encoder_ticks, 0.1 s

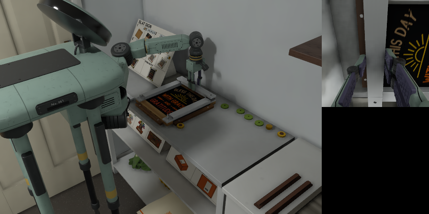R joints -58 108 83 92 71 96 54, 744 86 56, 0 0 -100, -100 0 0, 35. Torso joints 570. Base. Camera -186 -972 848, 46 70 -55, 81 -58 -5
1389,3277,2995,3094,2860,3138,2663,35,570,0,0,2048

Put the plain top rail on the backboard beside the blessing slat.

1389,3273,3000,3098,2866,3131,2662,28,570,0,0,2048
